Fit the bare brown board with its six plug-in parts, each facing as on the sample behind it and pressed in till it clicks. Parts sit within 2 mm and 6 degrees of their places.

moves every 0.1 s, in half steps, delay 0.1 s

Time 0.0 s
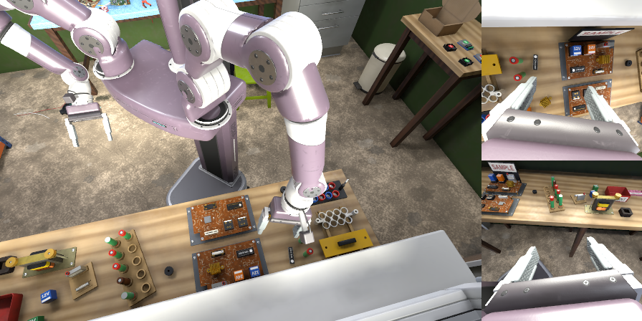C559 R368669369519561423409482463094e326572412 L522672294481595477402481504094e512554328

hold
B500500502
B499500509
B498500518
L501498502 B498500526
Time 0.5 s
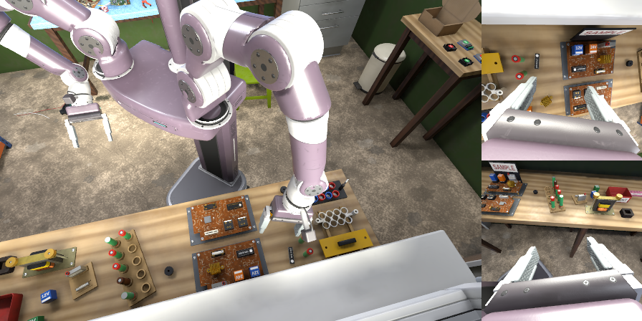C559 R369669367521561424410482460094e326572410 L525672296482595477402481502094e514554330

R501498502 B497500535
B496500543
B495500551
B495500557
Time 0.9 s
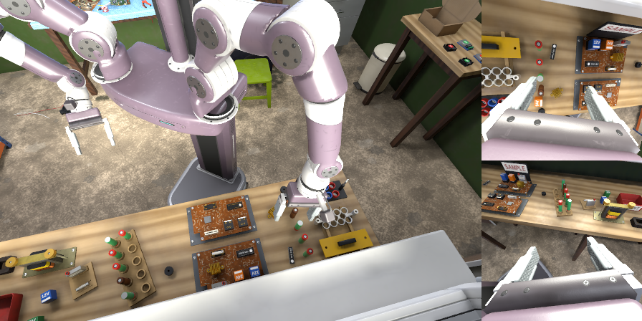C559 R375669360531561427416482450094e327572397 L538672309484595474402481490094e523554341

B495501564
B494501569
L500500500 B493500574
B493500578
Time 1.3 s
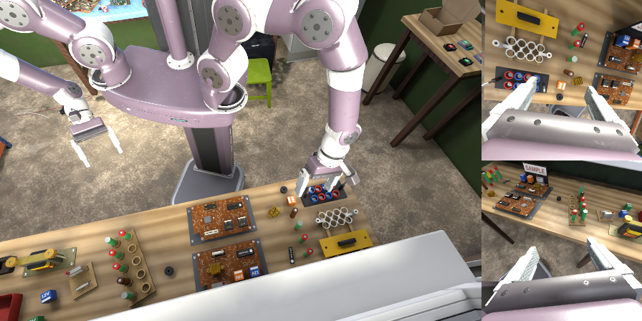C559 R385669351543561433426482436094e330572382 L554672328489595472406481473094e532554355

B493500581
B493500583
B493500584
B493500584
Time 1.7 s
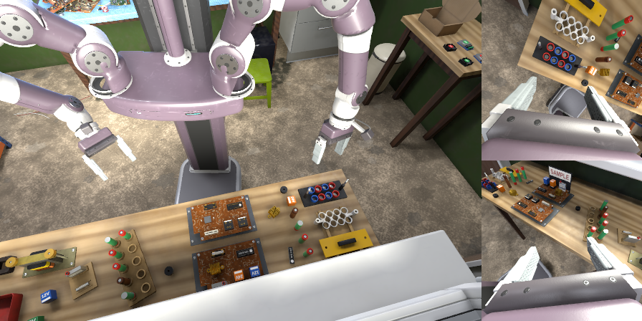C559 R402669340559561447446482418094e343572353 L572672365497595470417481448094e544554387

B492500582
B492500580
B493500578
B494500574
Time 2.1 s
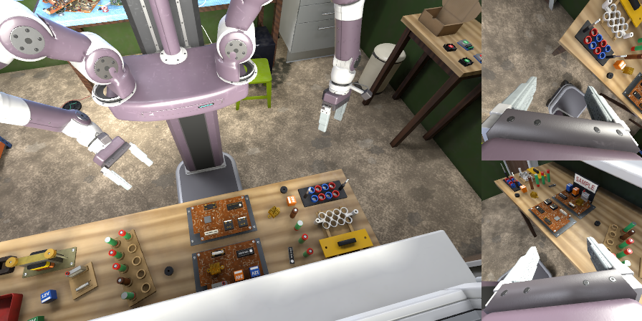C559 R418669336569561461464482408094e355572339 L578672396503595470429481432094e546554409

B494500569
B494500564
B495500558
B496500550
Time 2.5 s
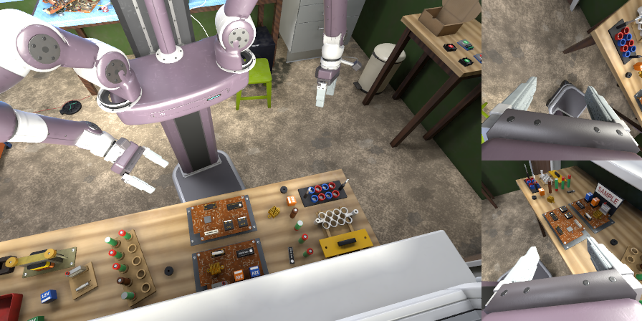C559 R434669335576561477485482403094e375572322 L577672429510595472446481418094e543554437

B496500542
B497500535
B498501527
B499501517
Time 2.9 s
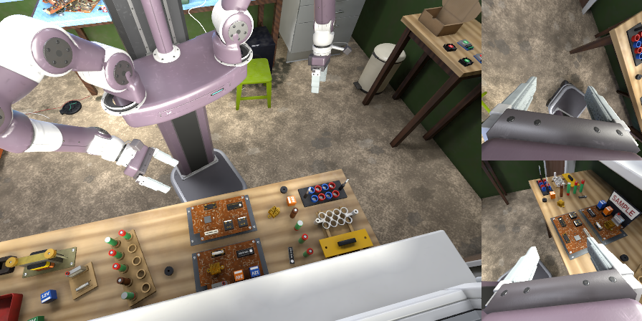C559 R442669336578561485495482402094e383572317 L575672443513595473454481413094e540554447

B499500508
hold
hold
hold
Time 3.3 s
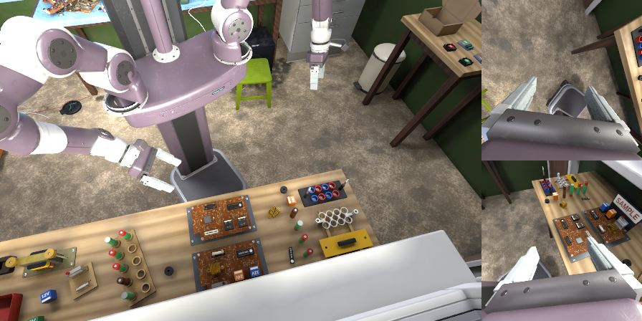C559 R444669336578561487497482402094e387572316 L574672446513595473456481412094e539554451

hold
R482504483499510513460
R463508467495518526460
R454510460495522530471
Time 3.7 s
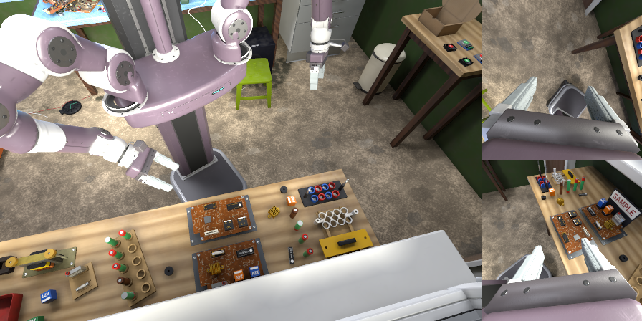C559 R440670333571567481493480402054e388568317 L574672446513595473456481412094e539554451

R451510459494522533500
R450510456494522533500
R447510454494522533500
R447510454494524533500
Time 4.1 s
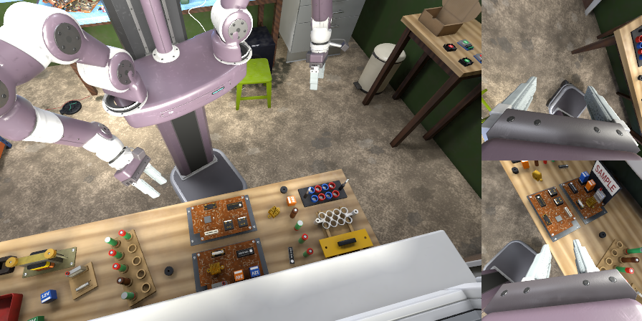C559 R429672324550580468483473405045e393561320 L574672446513595473456481412094e539554451

R445508453493526531500
R444508451492526529500
R442506452494528528500
R442506452493530526500
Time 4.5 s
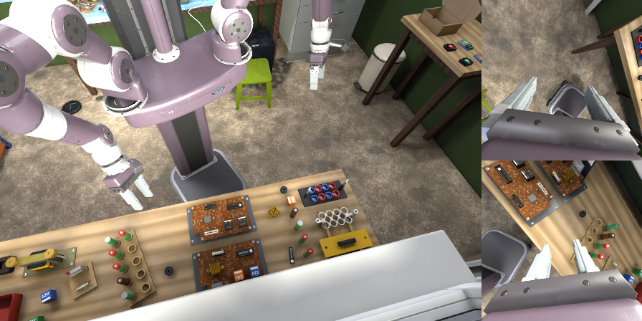C559 R418674314525587457472464411045e400557322 L574672446513595473456481412094e539554451

R442506452493532525500
R442506452494534522500
R443506454493534520500
R445504455493536516500
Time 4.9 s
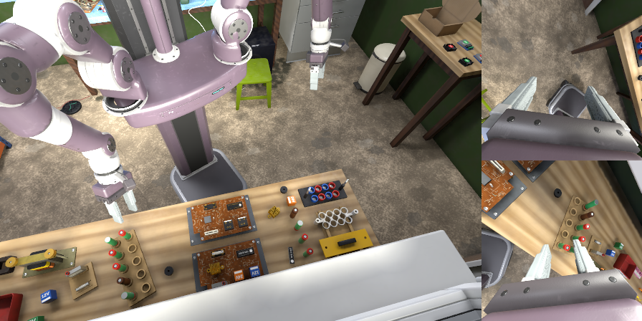C559 R406675304501586450458455421045e404558321 L574672446513595473456481412094e539554451

R446504457493538514500
R447504459494538511500
R449504460493538509500
R452504461493540505500
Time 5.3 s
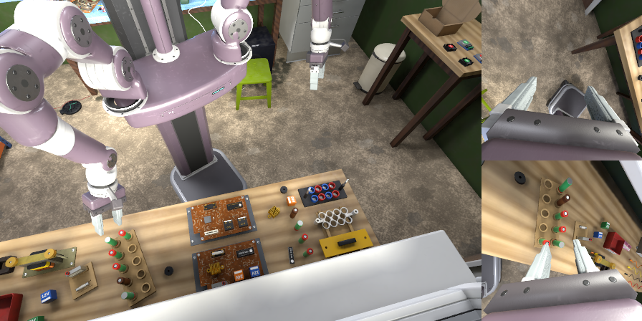C559 R396676296482584448444448435045e406559319 L574672446513595473456481412094e539554451

R453504463494540502500
R453504465494540502500
R456504466494538500500
R459504467493538499500
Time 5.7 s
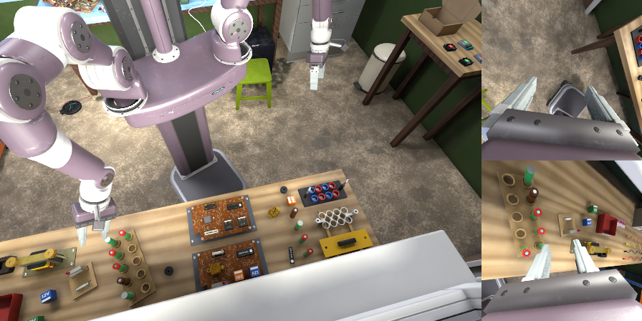C559 R386678288465581453428445458045e406562316 L574672446513595473456481412094e539554451

R457504468493540499500
R460504471494538496500
R463504472493538494500
R463504472493538492500
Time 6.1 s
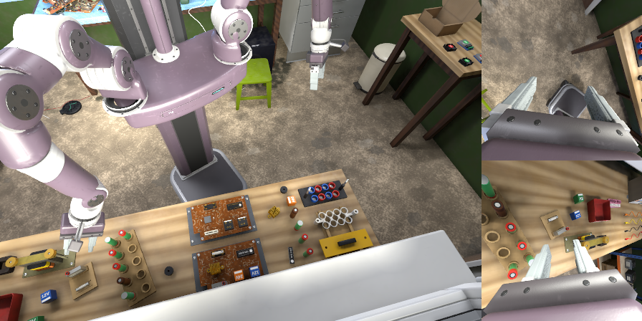C559 R378678282456581460418446480045e405563314 L574672446513595473456481412094e539554451

R463504472493538492500
R464504474493536492500
R465504473492536490500
R465504473491536489500
